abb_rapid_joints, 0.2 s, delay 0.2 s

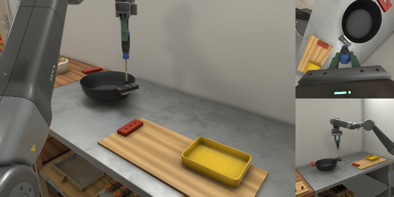R joints -85 54 21 0 105 85, 186 675 1148, 0 -1 -100, 0 100 -1, 32. Torso joints 458. Base. Camera 295 -232 1312, -2 91 -41, 100 3 1
MoveAbsJ [-84.8,54.4,20.7,-0.1,105.1,84.7], vmax, fine, tool0;
g_MoveTo 32.3;
Set_torso [458.4];
Set_base [0.0,0.0,0.0];

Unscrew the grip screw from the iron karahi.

MoveAbsJ [-84.8,54.1,22.4,0.0,103.4,106.6], vmax, fine, tool0;
g_MoveTo 22.9;
Set_base [-0.1,0.1,0.0];
